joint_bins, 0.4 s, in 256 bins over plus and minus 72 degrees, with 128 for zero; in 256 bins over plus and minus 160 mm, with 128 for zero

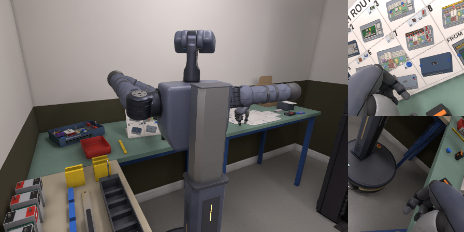R joints 74 105 -85 102 121 -86 -106, 287 -507 90, 3 -12 -99, -15 98 -13, 18, tips 15 24 124, 15 70 125, 7 44 73, -10 40 66, -21 39 60. L joints 103 13 -111 132 53 -98 131, 408 23 109, 13 3 -99, -98 -17 -14, 12, tips 15 -28 124, 15 -66 125, 6 -43 74, -10 -40 66, -22 -39 60. Torso joints 694. Base. Camera -730 380 547, 89 -34 -31, -36 -93 1

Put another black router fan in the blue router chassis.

128 128 128 128 128 128 128 49 128 128 128 128 128 128 128 128 128 128 128 128 128 128 128 121 128 126 127 121 126 128 33 128 128 128 128 128 128 128 128 128 128 128 128 128 128 128 127 128 128 128
